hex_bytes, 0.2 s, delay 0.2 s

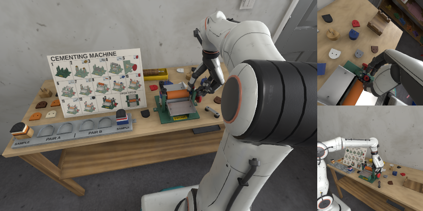R 177 470 563, -48 87 -8, 86 49 16, 33, tips 22 39 177, 34 94 178, 9 94 178, -14 57 94, -30 56 85. Base. Head -10 46. Camera 588, 0 72 70, 100 0 0

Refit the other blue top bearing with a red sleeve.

8307FA7DB7DE800800C1E800800800800800800800800800800800800800800800800800800800800
